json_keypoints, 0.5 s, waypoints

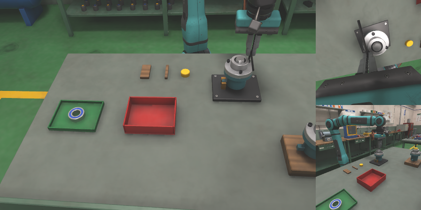R 458 179 145, -1 0 -100, 2 -100 0, 4. Camera 1178 55 662, -67 -16 -73, -16 98 -7
{"arm": {"points": [459.3, 178.6, 264.8, 458.0, 190.8, 144.9, 458.4, 166.5, 144.8]}}

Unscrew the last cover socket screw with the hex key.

{"arm": {"points": [456.7, 174.5, 265.1, 465.3, 179.4, 145.1, 446.5, 171.5, 145.2]}}
